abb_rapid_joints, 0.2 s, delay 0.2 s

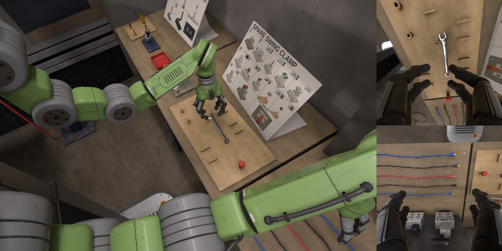R joints 14 10 70 35 115 154 11, 561 -320 269, 0 0 -100, 0 100 0, 126, tips 18 -74 147, 18 74 147, -18 74 147, -18 -74 147. L joints -2 5 40 60 139 137 -60, 535 138 120, -5 -17 -98, 97 -24 0, 35, tips 19 26 146, 18 -26 146, -18 -26 147, -18 26 147. Torso joints 808. Base. Camera 299 -316 817, 15 53 -83, 88 -46 -14
T_ROB_R: MoveAbsJ [14.3,10.2,70.3,34.5,115.0,153.6,10.8], vmax, fine, tool0;
T_ROB_R: g_MoveTo 126.1;
T_ROB_R: Set_thumb [18.4,-73.8,146.7];
T_ROB_R: Set_index [18.4,73.7,146.7];
T_ROB_R: Set_middle [-18.4,73.7,146.7];
T_ROB_R: Set_ring [-18.4,-73.7,146.7];
T_ROB_L: MoveAbsJ [-2.0,5.4,39.7,60.2,138.9,136.7,-60.4], vmax, fine, tool0;
T_ROB_L: g_MoveTo 35.4;
T_ROB_L: Set_thumb [18.6,25.6,146.3];
T_ROB_L: Set_index [18.4,-25.7,146.4];
T_ROB_L: Set_middle [-18.4,-26.1,146.9];
T_ROB_L: Set_ring [-18.4,25.9,146.9];
Set_torso [807.9];
Set_base [0.0,0.0,0.0];

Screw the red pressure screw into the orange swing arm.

T_ROB_R: MoveAbsJ [14.4,10.2,70.3,34.5,115.1,153.6,10.8], vmax, fine, tool0;
T_ROB_L: MoveAbsJ [-14.0,10.6,29.7,62.8,150.5,125.4,-33.6], vmax, fine, tool0;
T_ROB_L: g_MoveTo 35.1;
T_ROB_L: Set_thumb [18.6,25.5,146.3];
T_ROB_L: Set_index [18.4,-25.4,146.3];
T_ROB_L: Set_middle [-18.4,-26.2,146.8];
T_ROB_L: Set_ring [-18.4,26.4,146.8];
Set_base [-0.1,0.0,0.0];
